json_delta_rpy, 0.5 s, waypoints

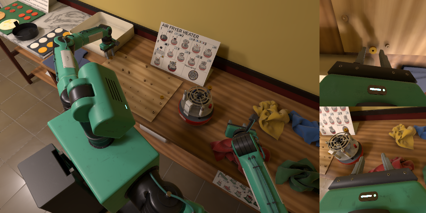R 567 -214 1101, 69 42 -59, 52 -85 0, 52. L 513 783 888, 0 -1 -100, -99 -14 1, 41. Base. Camera -10 -323 1887, 40 43 -81, 74 -67 1

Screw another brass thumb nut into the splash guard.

{"right": {"position": {"x": 0.1, "y": 0.1, "z": 0.0}}, "left": {"position": {"x": -1.0, "y": -0.1, "z": -11.9}, "rotation": {"roll": -0.1, "pitch": 0.1, "yaw": -0.9}, "grip": 0.01}, "base": {"forward": 0.0, "left": 0.2, "turn_left": 0.0}}
